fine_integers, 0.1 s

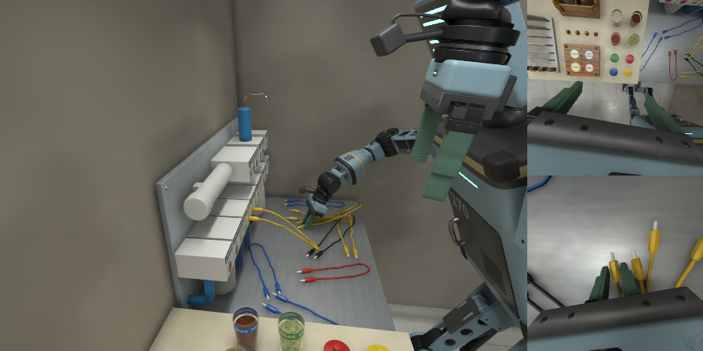R 504 -407 18, 43 13 -89, 29 -96 0, 20. L 355 331 561, 13 -2 -99, -17 -99 0, 110. Base. Camera 496 689 693, 15 -91 -38, -99 -15 -3
50384,-40668,1804,-29559,-4404,-7004,2015,35536,33123,56111,31116,-2663,2108,11000,0,0,0

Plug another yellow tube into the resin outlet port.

50373,-40649,1813,-29567,-4352,-7006,0,35528,33123,56108,31114,-2662,2106,11000,7,1,1
